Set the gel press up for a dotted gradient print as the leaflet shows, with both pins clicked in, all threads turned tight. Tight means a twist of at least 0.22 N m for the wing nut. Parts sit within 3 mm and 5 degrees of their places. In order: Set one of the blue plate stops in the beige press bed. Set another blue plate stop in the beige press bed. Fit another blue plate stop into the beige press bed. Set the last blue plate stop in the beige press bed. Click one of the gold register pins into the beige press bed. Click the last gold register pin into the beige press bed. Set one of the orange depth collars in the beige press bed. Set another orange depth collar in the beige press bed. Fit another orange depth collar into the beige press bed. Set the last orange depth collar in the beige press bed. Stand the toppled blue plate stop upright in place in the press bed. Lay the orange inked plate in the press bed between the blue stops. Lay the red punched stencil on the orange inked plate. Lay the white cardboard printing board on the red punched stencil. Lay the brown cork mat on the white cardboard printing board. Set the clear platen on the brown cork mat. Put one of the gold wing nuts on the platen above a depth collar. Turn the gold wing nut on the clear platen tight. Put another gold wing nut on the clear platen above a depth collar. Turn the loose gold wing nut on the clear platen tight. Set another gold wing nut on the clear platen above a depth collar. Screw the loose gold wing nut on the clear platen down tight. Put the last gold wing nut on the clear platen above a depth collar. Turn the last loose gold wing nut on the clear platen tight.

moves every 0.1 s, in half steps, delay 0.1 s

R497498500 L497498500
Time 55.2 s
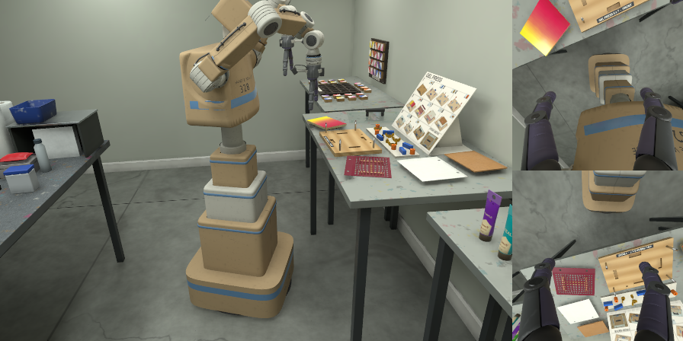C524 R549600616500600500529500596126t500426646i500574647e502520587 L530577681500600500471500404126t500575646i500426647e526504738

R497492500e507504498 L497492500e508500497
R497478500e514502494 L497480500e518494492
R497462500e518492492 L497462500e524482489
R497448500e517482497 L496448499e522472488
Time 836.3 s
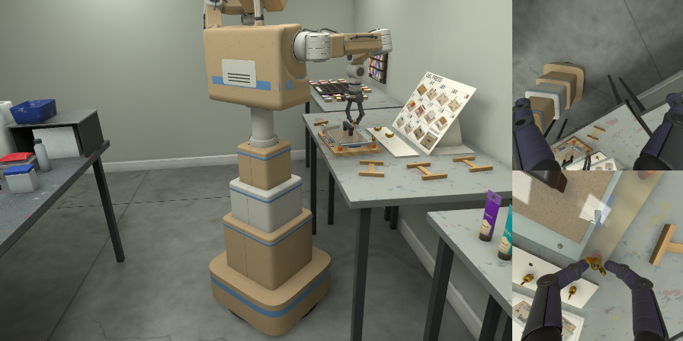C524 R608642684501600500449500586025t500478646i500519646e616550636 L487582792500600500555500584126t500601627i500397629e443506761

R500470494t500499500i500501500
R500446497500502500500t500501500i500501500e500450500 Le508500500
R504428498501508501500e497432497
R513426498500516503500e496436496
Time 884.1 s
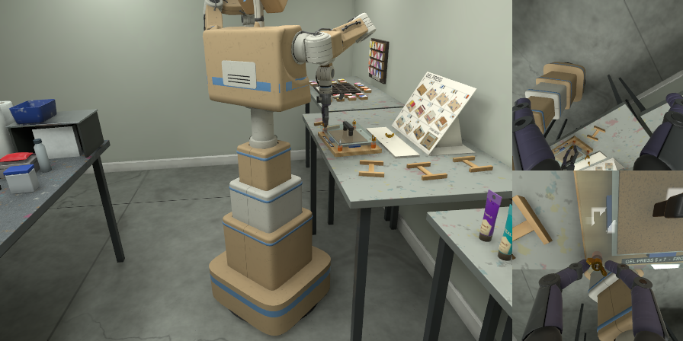C524 R572642680500600499497499400022t500481646i500519647e603536654 L487582792500600500555500584126t500601627i500397629e444506760

Rt500504500i500496500
Rt500506500i500495500
Ri500495500
Rt500501500i500495500
Rt500503499i500498499
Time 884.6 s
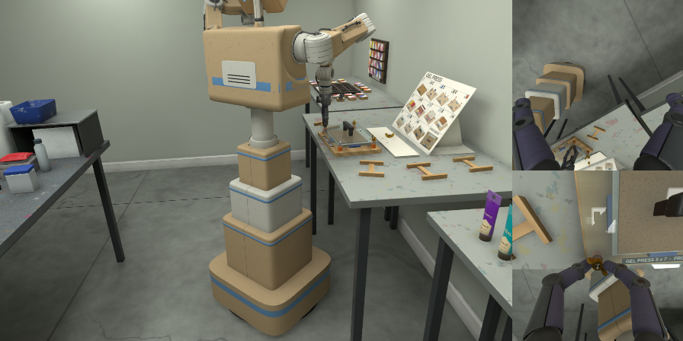C524 R572642680500600499497499400015t500484647i500516647e602536654 L487582792500600500555500584126t500601627i500397629e444506760

Rt500507497i500492497
Rt500512495i500486494
Rt500513494i500484493
R500498494501502501500t500513495
R500498494501528501500
R500498494500562500500i500485494
R501498496499582499500
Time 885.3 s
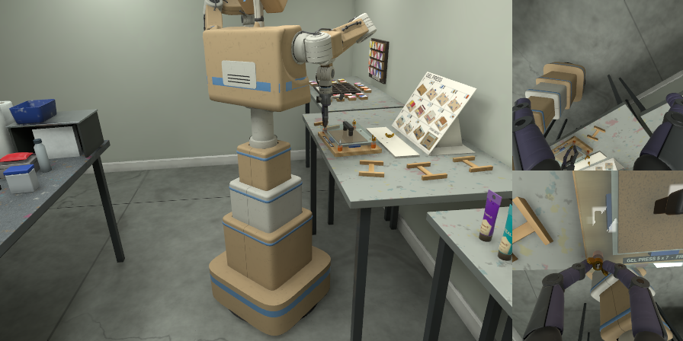C524 R572642680500600501490500400013t500484646i500514646e603537653 L487582792500600500555500584126t500601627i500397629e444506760

R503498494499588499500e504512498
R504498493499572499500
R508498488499550499500i500485494
R508498488499528499500
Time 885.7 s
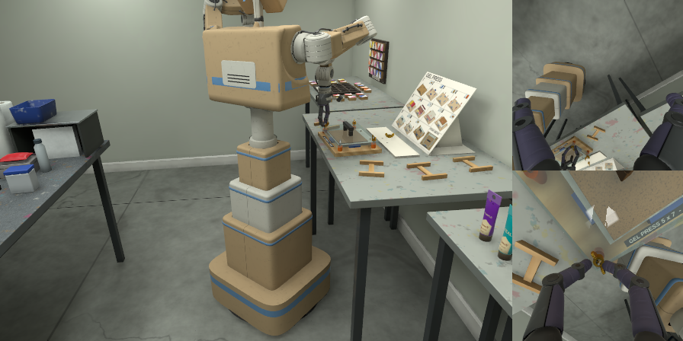C524 R571642682500600501441501419014t500483647i500513646e604539653 L487582793500600500555500584126t500601627i500397629e444506760

hold
R507498490496506499500
hold
hold
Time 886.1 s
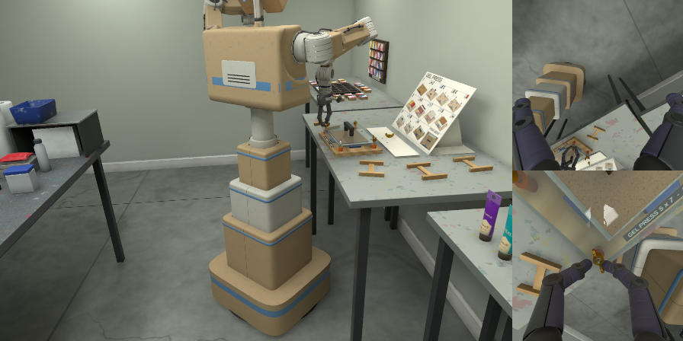C524 R572642681499600501432501426013t500483647i500513646e605540652 L487582792500600500555500584126t500601627i500397629e444506760

R500498497500500500500
hold
hold
hold
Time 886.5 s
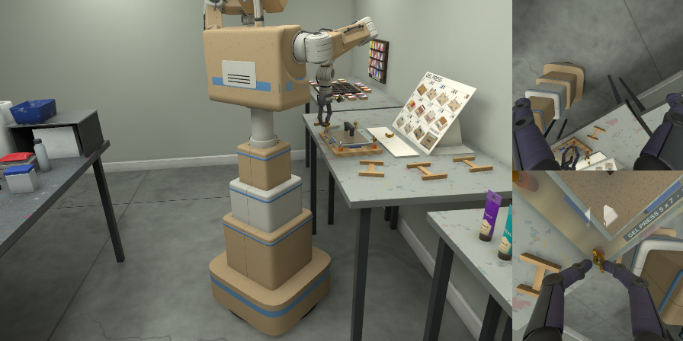C524 R572642681499600501433501426013t500484647i500513646e605540652 L487582792500600500555500583126t500601627i500397629e444506760

hold
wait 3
Rt500511495i500488495
Rt500505498i500495498
Rt500499500i500501500
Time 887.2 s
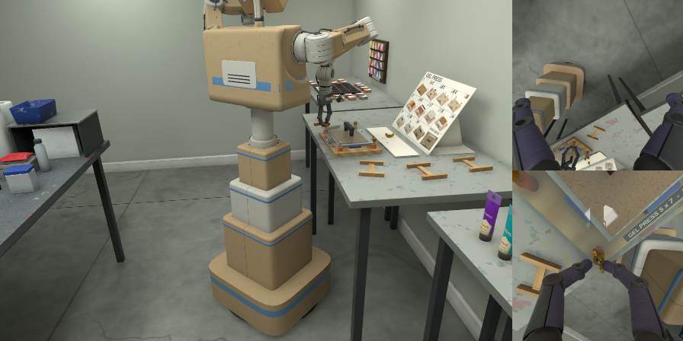C524 R572642681499600501433500426014t500483647i500513646e605540652 L487582792500600500555500584126t500601627i500397629e444506760

Rt500497500i500503500
Rt500496500i500504500
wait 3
R500496497t500501499
R500476497500486500500
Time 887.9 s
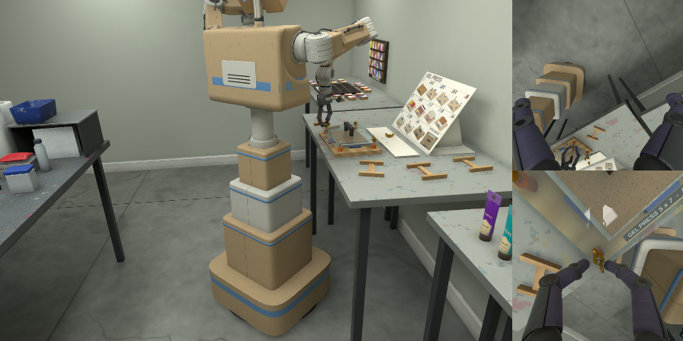C524 R572642681499600501432500427022t500479647i500518646e605540652 L487582792500600500555500584126t500601627i500397629e444506760

R500452497500468500500
R498456496501436499500i500501501
R498480496501406499500
R500496497500388500500e490482505
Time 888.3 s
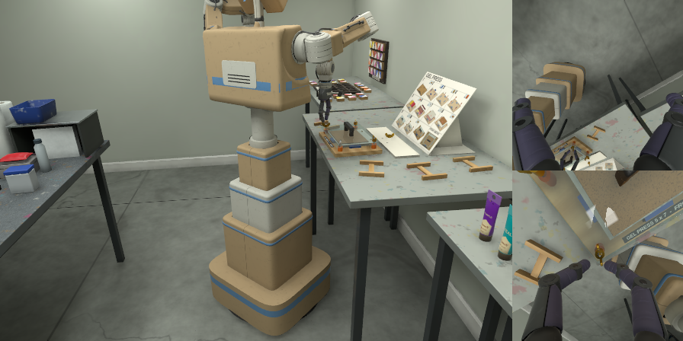C524 R572636681500600501451501413021t500480646i500518646e604534651 L487582792500600500555500584126t500601627i500397629e444506760

R501498499500384500500
R500498497501382499500
R498498496501384499500
R500498497501382499500e489482506
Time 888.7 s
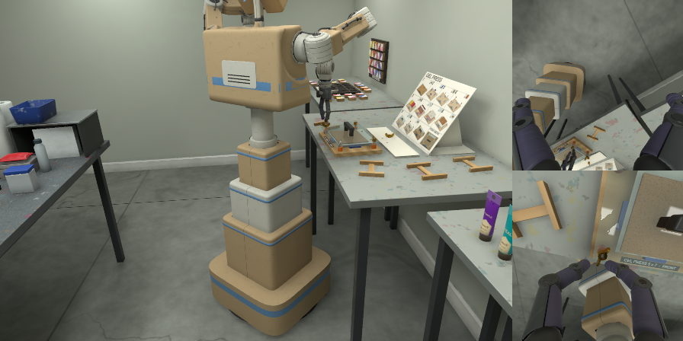C524 R572636681500600501529501404022t500480646i500519647e603530652 L487582792500600500555500584126t500601627i500397629e444506760

R501498496501382499500
R500496497500382500500
R500498497500380500500
R500498497501380499500e500502500
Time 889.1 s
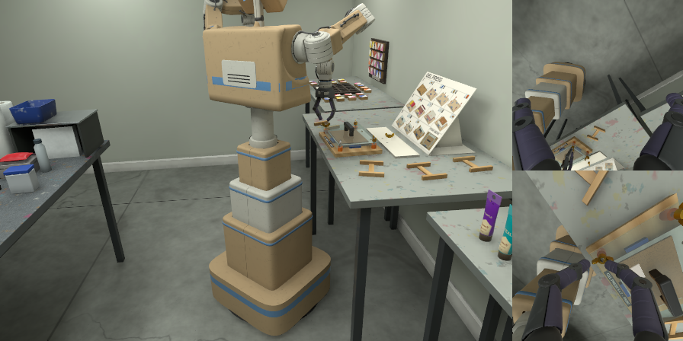C524 R572635681500600501590501457022t500480646i500519647e600527653 L487582792500600500555500584126t500601627i500397629e444506760

R500498497501382499500
R500498497501382499500
R500498497501386499500
R500518497500406500500
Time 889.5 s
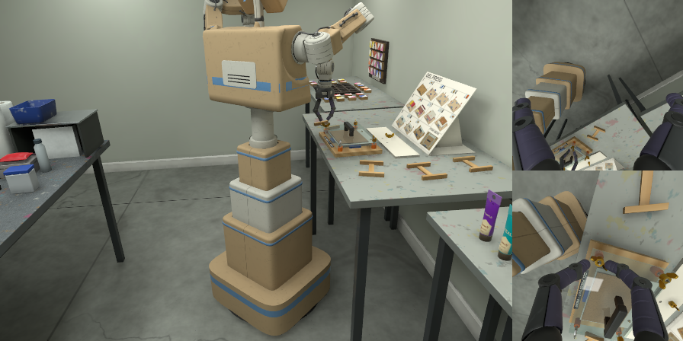C524 R572636681500600501592500539022t500480646i500519647e599526653 L487582792500600500555500584126t500601627i500397629e444506760

R500542497500436500500
R500540497500466500500e492528517
R500518497
hold
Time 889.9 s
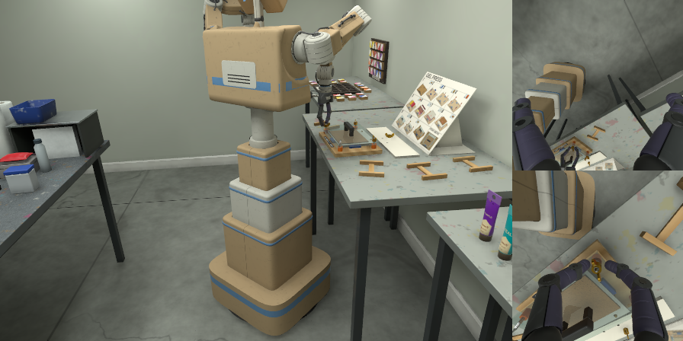C524 R572642681500600501562500579022t500480646i500519647e598529656 L487582792500600500555500584126t500601627i500397629e444506760

hold
Rt500503500i500496499
Rt500504500i500494499
Rt500504500i500494500
Rt500504500i500499500
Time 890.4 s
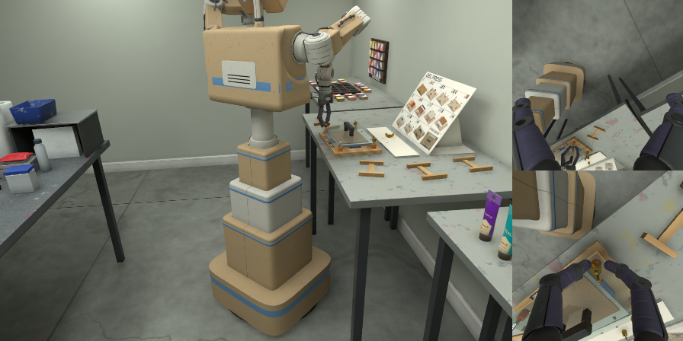C524 R572642681500600501561500579018t500483646i500518647e597529656 L487582792500600500555500584126t500601627i500397629e444506760

Rt500502500
Rt500503499i500493497
Rt500505498i500489496
Rt500504498i500490496
R500498497500502500500i500490496
R500498497500528500500t500505498i500488496
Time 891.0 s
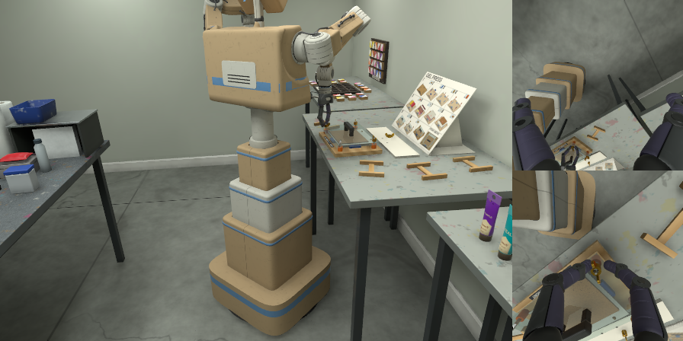C524 R572642681500600501561500579015t500485646i500517647e598529656 L487582792500600500555500584126t500601627i500397629e444506760

R500498497500560500500t500506497i500487495
R501498496500582500500t500508497i500485494
R504498493499588501500t500509496i500483493
R505498488499574501500t500511495i500481492e524526486
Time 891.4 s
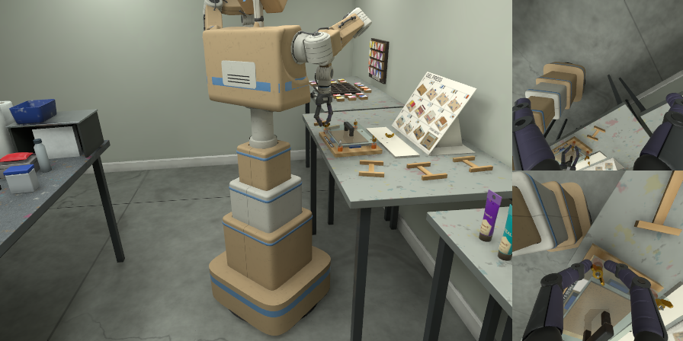C524 R571642683499600502588500547018t500483646i500517647e599531656 L487582793500600500555500584126t500601627i500397629e444506760

R505498486497542500500t500511496
Rt500509497i500491497
Ri500497500
Ri500498500
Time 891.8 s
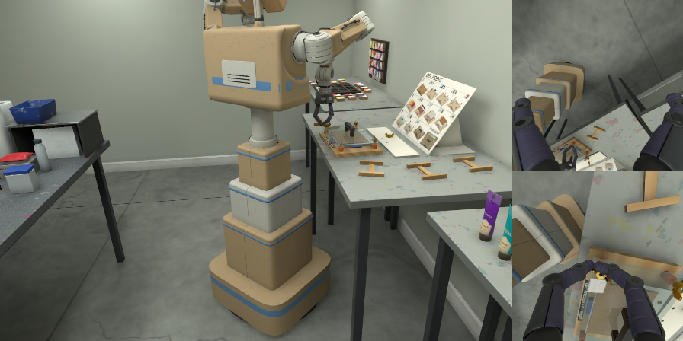C524 R571642682499600501597501523000t500487645i500502641e602534654 L487582792500600500555500584126t500601627i500397629e444506760

R500498497500500500500i500498499
hold
Rt500510496i500495498
Rt500509497
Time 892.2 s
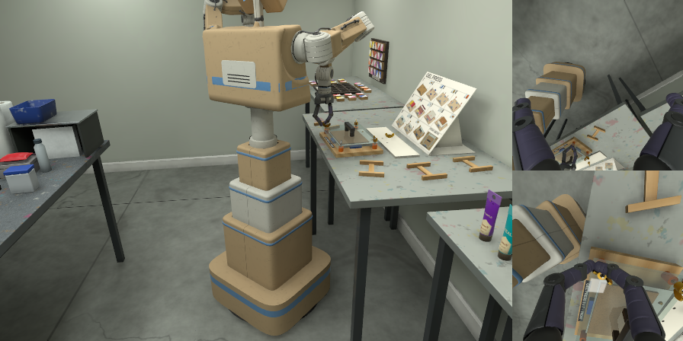C524 R571642682499600501597501523000t500489645i500502642e601535655 L487582792500600500555500584126t500601627i500397629e444506760

hold
R500498497t500509497i500495498
Ri500494498
Rt500509496
Ri500493497
Rt500508497
Rt500503499i500497499
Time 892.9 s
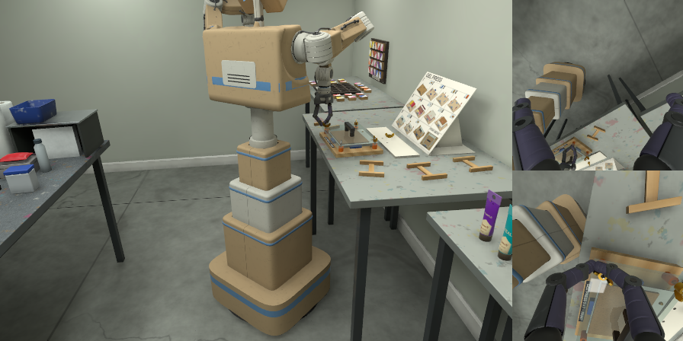C524 R570643682499600501597501523000t500491645i500500642e601535655 L487582792500600500555500584126t500601627i500397629e444506760

Rt500499500i500502500
Rt500496500i500505500
Rt500494499i500507500
Rt500490500i500515502
Rt500490501i500515504
Rt500495501
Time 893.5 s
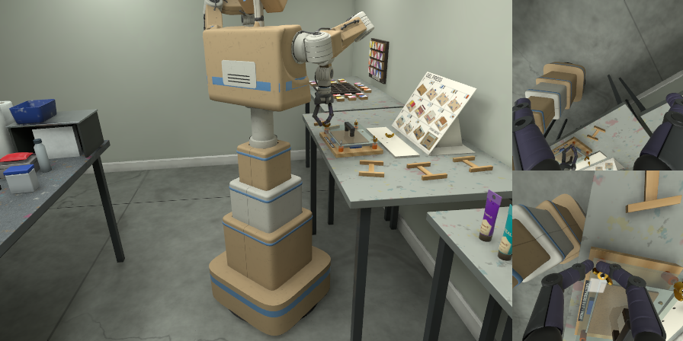C524 R571643682499600501597501523006t500485645i500507642e601535655 L487582792500600500555500584126t500601627i500397629e444506760

hold
R500478497500488500500t500501500
R503454497500470500500t500501500i500502501
R504454496501440499500
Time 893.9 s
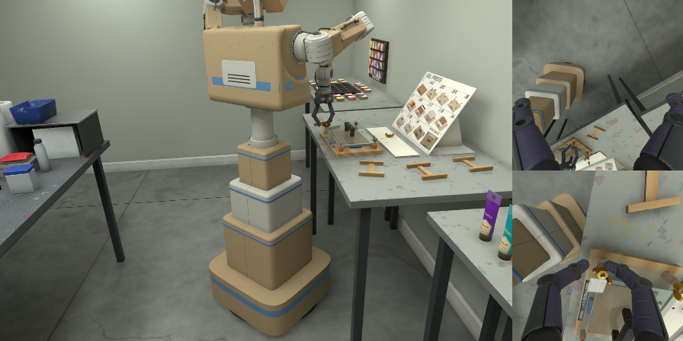C524 R571641682499600501597501525022t500479646i500518646e601534655 L487582792500600500555500584126t500601627i500397629e444506760

R501478496501410499500t500501500
R498494496500408500500
R496498499500424500500e472468512
R496498499501442499500e409420536
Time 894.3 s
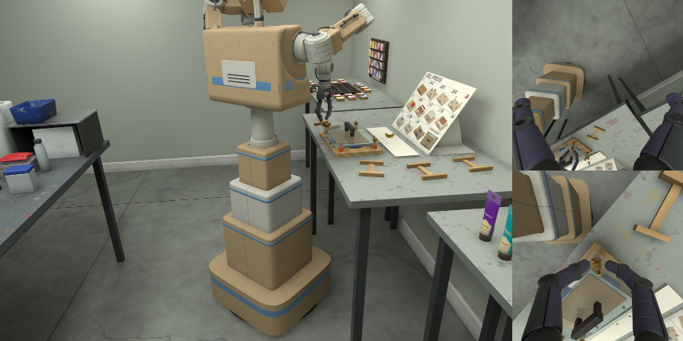C524 R571636682499600501570500571022t500480646i500519646e600527654 L487582792500600500555500584126t500601627i500397629e444506760

R498496496501462499500e394420538
hold
hold
hold
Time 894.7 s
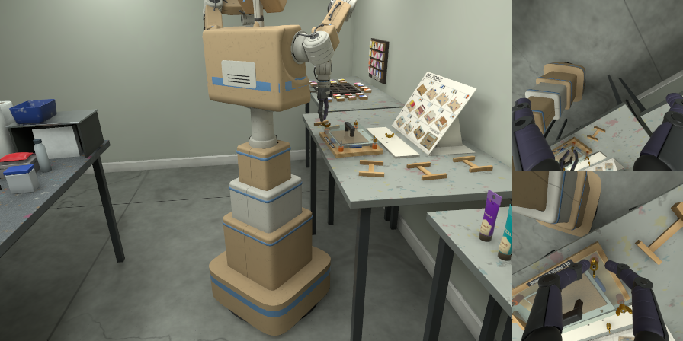C524 R570635682500600501547499588022t500481646i500519646e584515659 L487582792500600500555500584126t500601627i500397629e444506760

hold
hold
hold
hold
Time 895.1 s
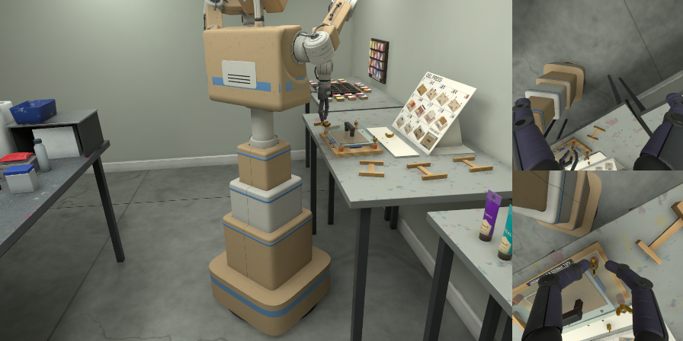C524 R571636681499600501548499588022t500481646i500519646e585515659 L487582792500600500555500584126t500601627i500397629e444506760

hold
hold
R501498496500514500500
R501498493500528500500e522514493
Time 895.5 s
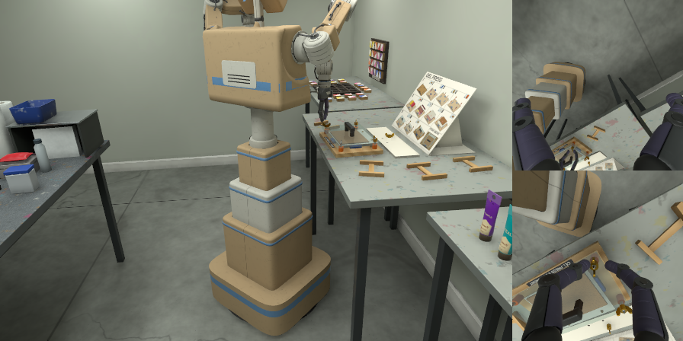C524 R571636681500600501548499587022t500481646i500519646e585515659 L487582792500600500555500584126t500601627i500397629e444506760

R502500491500536500500e535520489
R505500491500538500500e535522489
R504500493500538500500e531522490
R504498493500538500500e532524489
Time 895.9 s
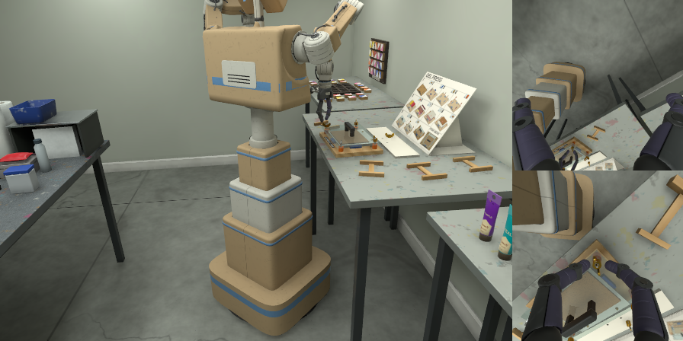C524 R572636680500600501569499572022t500481646i500519646e590518657 L487582792500600500555500584126t500601627i500397629e444506760

R504498493499538499500e533526487
R504500493499540499500e529526489
R504500493500538500500e528528488
R504498493500538500500e525524488
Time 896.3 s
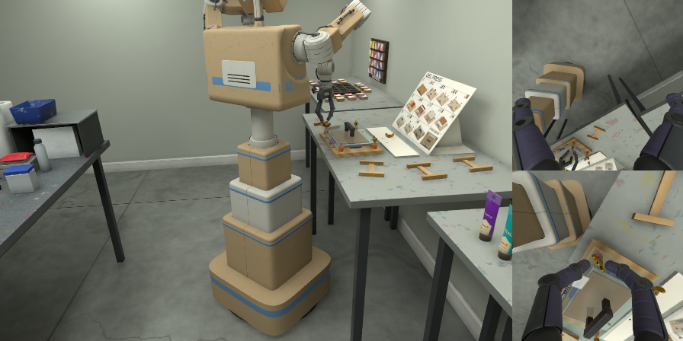C524 R572636680500600500586500551022t500481646i500519646e597523654 L487582792500600500555500584126t500601627i500397629e444506760

R505498491500538500500e521520489
R505500491500538500500
R504500493500536500500
R503500494500530500500
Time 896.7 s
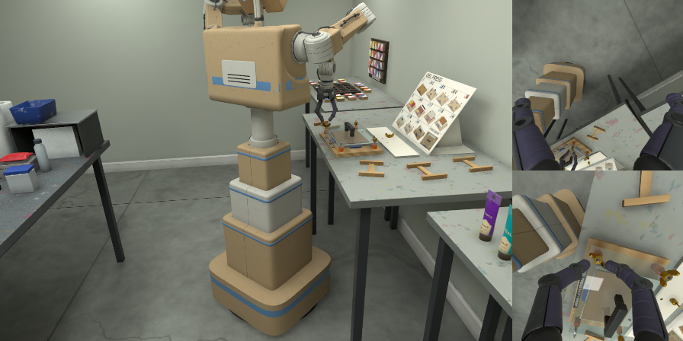C524 R573636678500600500597500526022t500481646i500519646e601527652 L487582792500600500555500584126t500601627i500397629e444506760

R501498496500518500500
hold
hold
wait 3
R500512497
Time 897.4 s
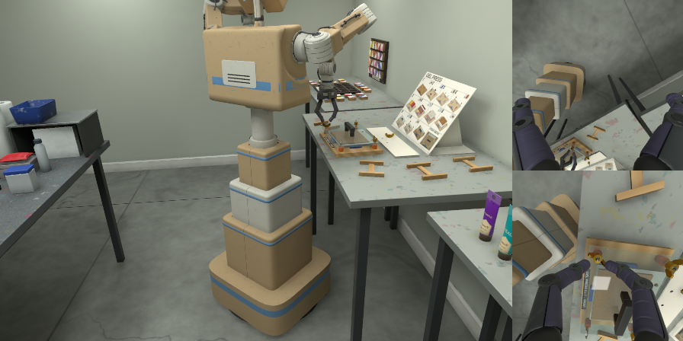C524 R574636678500600500599500515022t500481646i500519646e602527652 L487582792500600500555500584126t500601627i500397629e444506760

R500524497e506530505
R498528496e511538502
R501522496e507534501
R500514497e504520501
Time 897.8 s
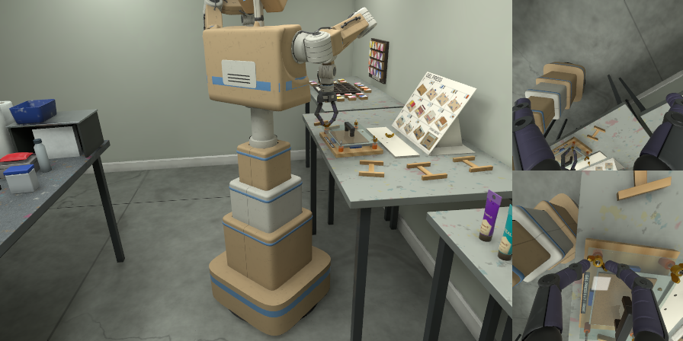C524 R574640678500600500599500515022t500481646i500519646e603532652 L487582792500600500555500584126t500601627i500397629e444506760

Re503508500
hold
hold
Rt500504500i500496500
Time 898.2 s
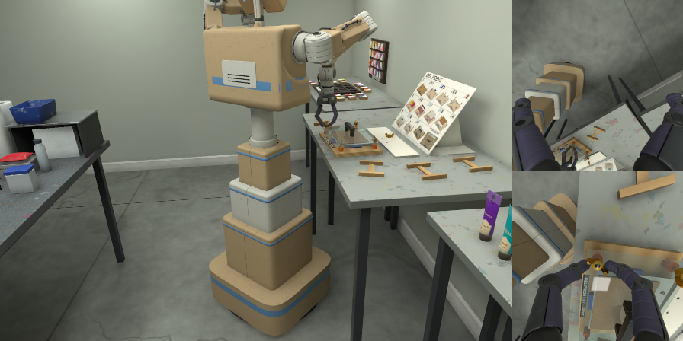C524 R574642678500600500599500515022t500481646i500519646e604534652 L487582792500600500555500584126t500601627i500397629e444506760

hold
Rt500504500
Rt500501500i500499500
Rt500504498i500494498
Rt500505498i500492497
R501500496500506500500
R501498496500536500500
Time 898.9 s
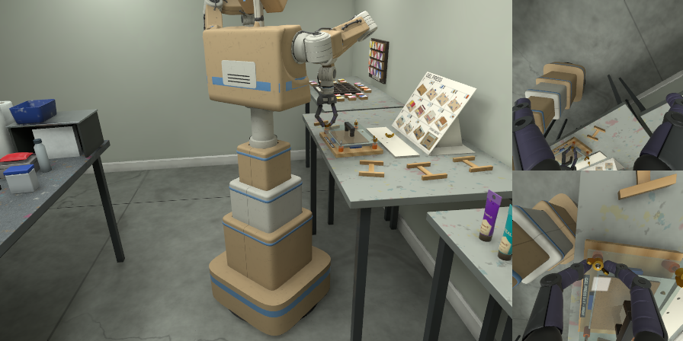C524 R574642678500600500599500515017t500483646i500516646e604534652 L487582792500600500555500584126t500601627i500397629e444506760

R501498496500568500500i500494498
R498498496500586500500t500506498i500492497
R498498496500584500500t500507498i500491497
R498498496500566500500t500508497i500489496
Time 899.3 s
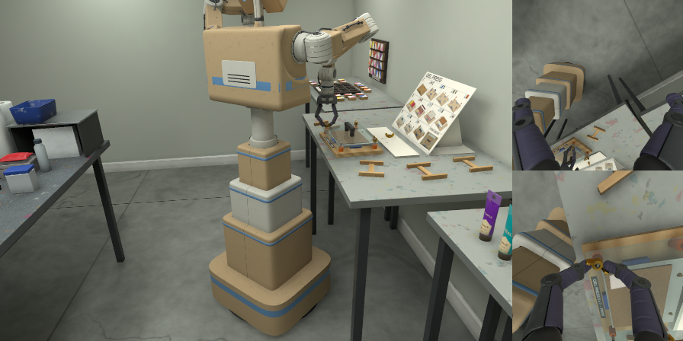C524 R574642678500600500597500477016t500484646i500516646e605536651 L487582792500600500555500584126t500601627i500397629e444506760

R501498496500546500500
R500498497500494500500t500509497i500486495
Rt500510496i500485494
hold
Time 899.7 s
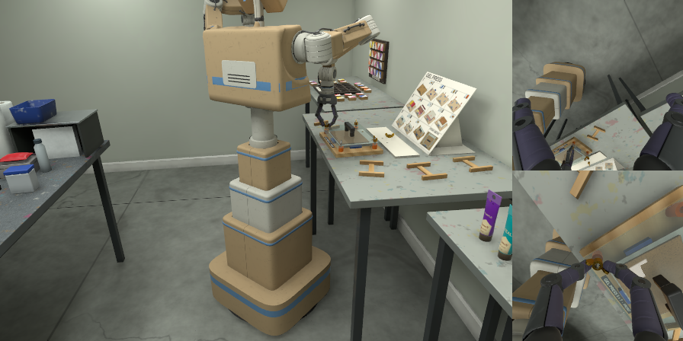C524 R574642678499600500587500451015t500484646i500515646e606538651 L487582792500600500555500584126t500601627i500397629e444506760

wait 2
Rt500507497i500489496
Rt500503499i500496499
Rt500499500i500501500
Rt500497500i500503500
Rt500495500i500504500
Rt500496500
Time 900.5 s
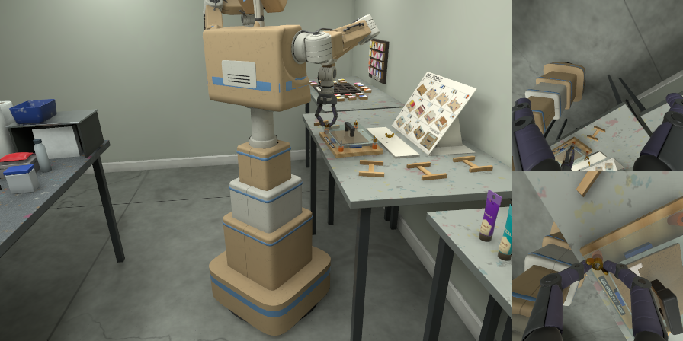C524 R574642678500600500590500456017t500483645i500517646e606538651 L487582792500600500555500584126t500601627i500397629e444506760

Ri500503500
hold
R500494497
R500474497
R501448496t500499500i500501500
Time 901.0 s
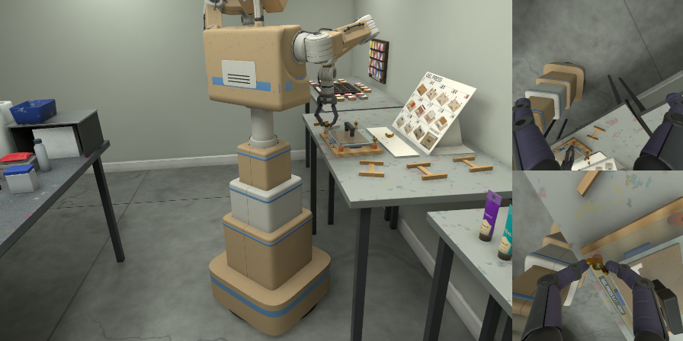C524 R574642678500600500590500456024t500480645i500520646e606538651 L487582792500600500555500584126t500601627i500397629e444506760

R512426492500504500500
R526418489500508500500t500498501i500501501
R557442479500514500500i500501501
R587474471500520500500
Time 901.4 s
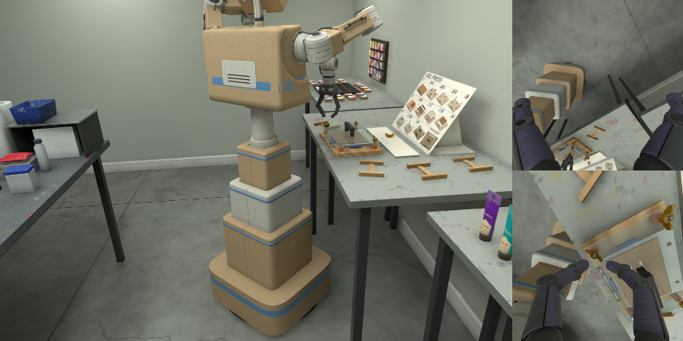C524 R576629677500600500589500454026t500479646i500521646e607528645 L487582792500600500555500584126t500601627i500397629e444506760

R605494466500524500500e540496428
R606498465500524500500
R605498466499524499500
R602498466499522499500e529518437
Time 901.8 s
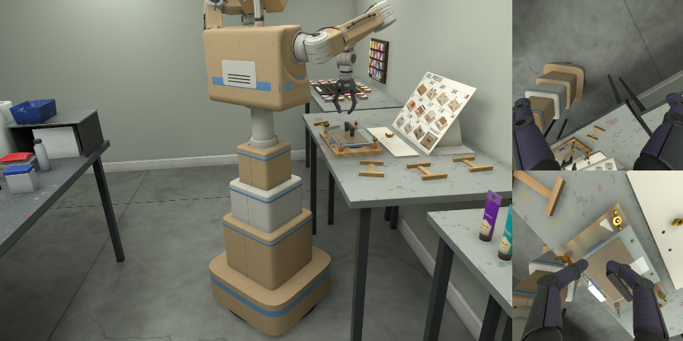C524 R596626671499600501580501440028t500477646i500522647e616526630 L487582792500600500555500584126t500601627i500397629e444506760

R603498468500522497500e525526444
R603500465501524499500e518520451
R606498465501524499500e514522458
R602500466499524499500e512526470
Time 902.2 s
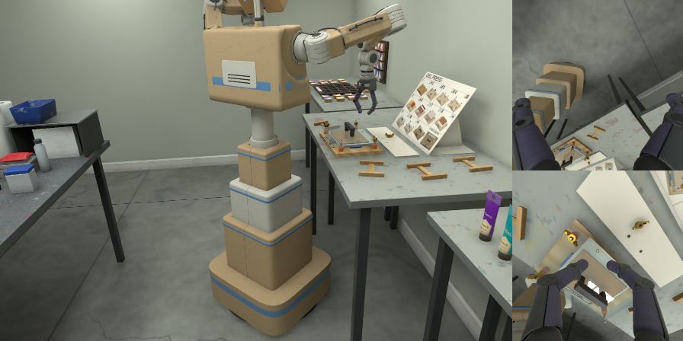C524 R618626665499600500569501428028t500477646i500522647e621529617 L487582792500600500555500584126t500601627i500397629e444506760

R599510466499524499500e508526486
R592524471500522497500e506528500
R564552480500514497500e507548507
R529578489501506499500e505562515
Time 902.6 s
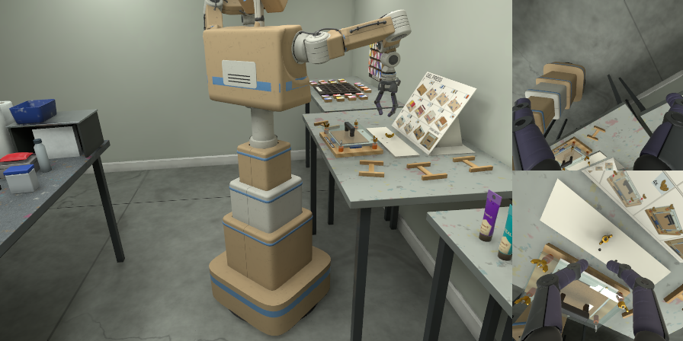C524 R639629659499600500556501417028t500477646i500522647e623534612 L487582792500600500555500584126t500601627i500397629e444506760

R507578495e503550517
R499560499e501534517
R497530500500500497500e499520516
hold
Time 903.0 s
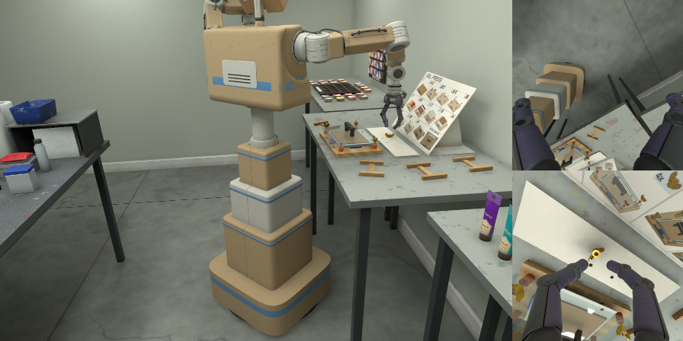C524 R643643657499600500554501416028t500477646i500522647e623544615 L487582792500600500555500584126t500601626i500397629e444506760

hold
hold
hold
hold
hold
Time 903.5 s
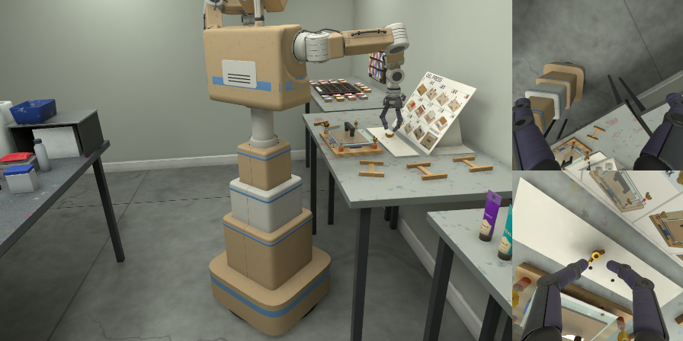C524 R643645657500600500554500416028t500477646i500522647e623545615 L487582792500600500555500584126t500601627i500397629e444506760

R497496500
hold
hold
R499498499
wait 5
R497516500500498500500
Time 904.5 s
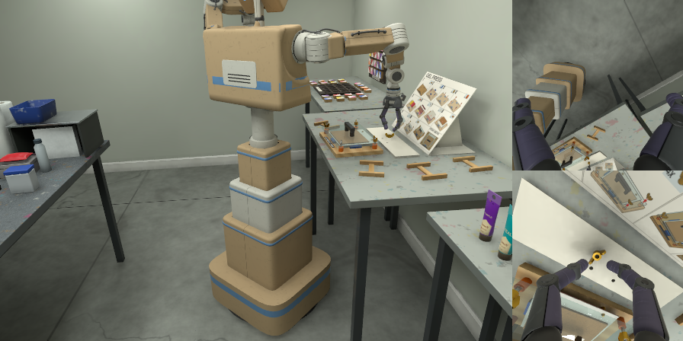C524 R643645658500600500554500416028t500477646i500522647e623545615 L487582792500600500555500584126t500601627i500397629e444506760

R497534500500496500500
R497538500
R499530499
R499518499
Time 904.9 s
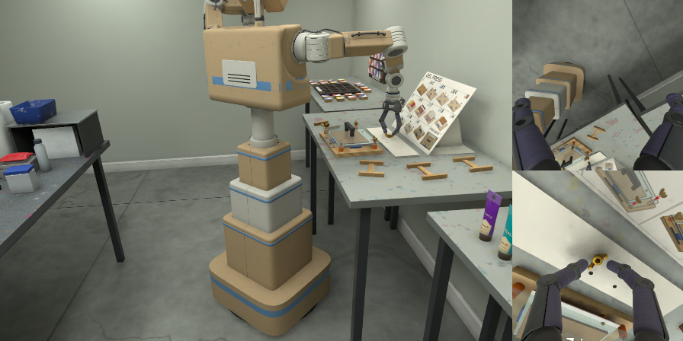C524 R643650658500600500555500417028t500477646i500522647e623549617 L487582792500600500555500584126t500601627i500397629e444506760

hold
hold
hold
Rt500506500i500494500
hold
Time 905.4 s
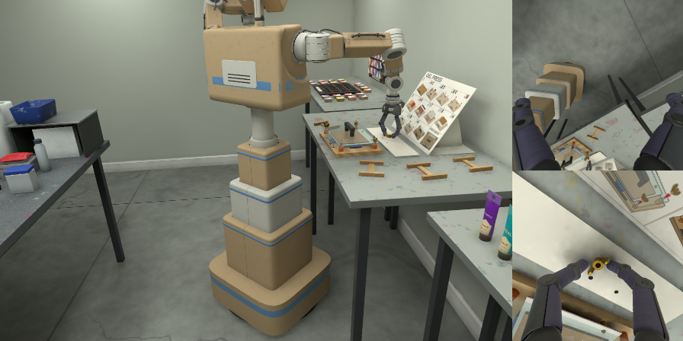C524 R643653658500600500555500417028t500477646i500522647e623550618 L487582792500600500555500584126t500601627i500397629e443506760

Rt500506500
Rt500506500i500494500
Rt500506500i500494500
Rt500501499i500498499
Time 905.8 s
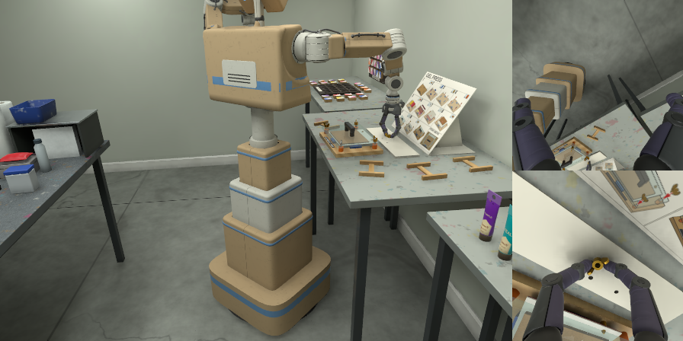C524 R643653658500600500555500417016t500484647i500516647e623550618 L487582792500600500555500584126t500601627i500397629e444506760

Rt500505498i500492497
Rt500509496i500487494
R497494497t500512495i500483493
R497472497
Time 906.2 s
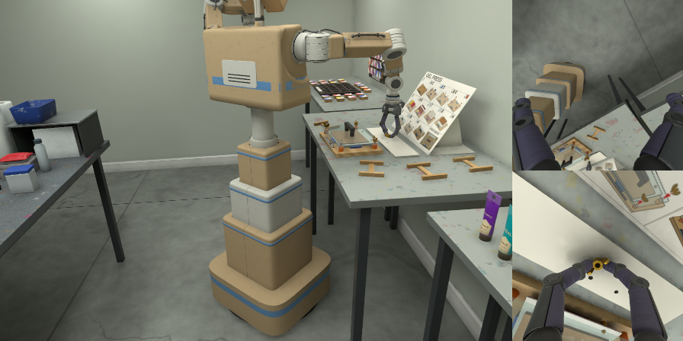C524 R643653658500600500555500417013t500485646i500515647e623550618 L487582792500600500555500584126t500601627i500397629e444506760

R499444499i500483493
R500416497
R496402496
R477400490500506500500
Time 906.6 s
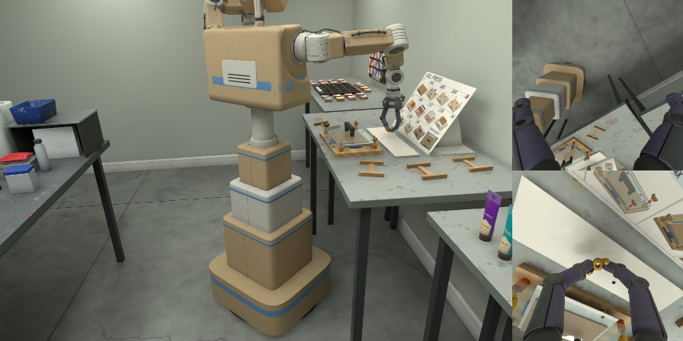C524 R643644658500600500555500417012t500486646i500514647e623544615 L487582792500600500555500584126t500601627i500397629e444506760

R454414482499512501500
R430444473499518501500
R412474465499522501500
R404492460499524501500
